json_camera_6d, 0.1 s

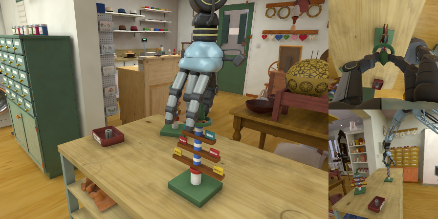R 96 1 589, -1 95 32, -64 24 -74, 20, tips 0 -22 175, 30 95 177, 0 21 177, -30 94 176. Camera 431, 1 -95 -31
{"arm": {"position": [0.096, 0.001, 0.589], "rotation": [0.772, 0.208, -0.600, -0.635, 0.237, -0.735], "gripper": 0.020, "thumb": [0.000, -0.022, 0.175], "index": [0.030, 0.095, 0.177], "middle": [0.000, 0.021, 0.177], "ring": [-0.030, 0.094, 0.176]}}

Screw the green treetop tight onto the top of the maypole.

{"arm": {"position": [0.095, 0.001, 0.589], "rotation": [0.714, 0.228, -0.662, -0.700, 0.218, -0.680], "gripper": 0.005, "thumb": [0.000, 0.000, 0.166], "index": [0.030, 0.095, 0.177], "middle": [0.000, -0.013, 0.161], "ring": [-0.030, 0.094, 0.177]}}
